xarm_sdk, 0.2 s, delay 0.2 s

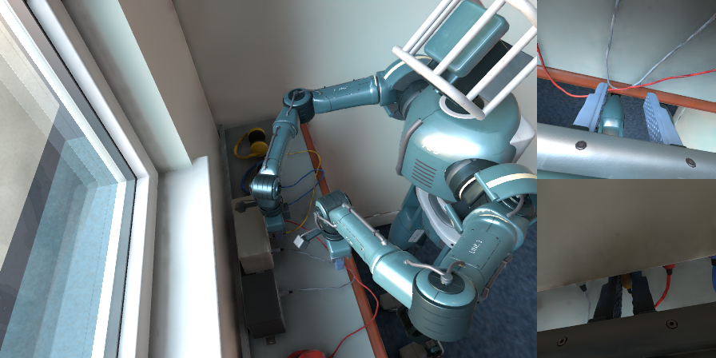R 499 -11 48, 0 0 -100, -1 -100 0, 12. L 366 139 111, 0 0 -100, -1 -100 0, 44. Base. Camera 477 626 986, 1 -67 -74, -97 16 -16
right.set_servo_cartesian([499.0, -11.4, 48.0, -179.8, 0.1, -0.6])
right.set_gripper_position(95)
left.set_servo_cartesian([365.8, 138.8, 111.1, 179.7, 0.2, -0.3])
left.set_gripper_position(343)
base.move(0.0, 0.0, 0.0)

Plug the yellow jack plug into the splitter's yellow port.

right.set_servo_cartesian([528.5, -11.4, 47.2, -179.7, -3.1, -0.5])
right.set_gripper_position(3)
left.set_servo_cartesian([366.9, 138.9, 110.5, 179.7, 0.3, -0.3])
base.move(-0.3, -0.1, 0.0)
